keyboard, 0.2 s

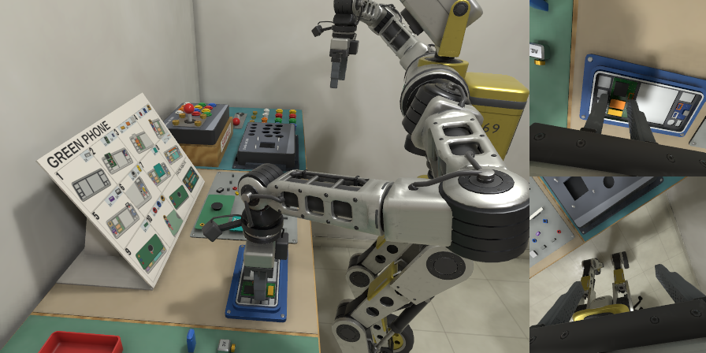R 227 224 1051, 0 100 0, 37 0 93, 110. L 1 472 459, 0 100 -1, 9 1 100, 31. Base. Camera 496, 1 47 88, 100 -2 0

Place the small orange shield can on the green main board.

L> f1 z6
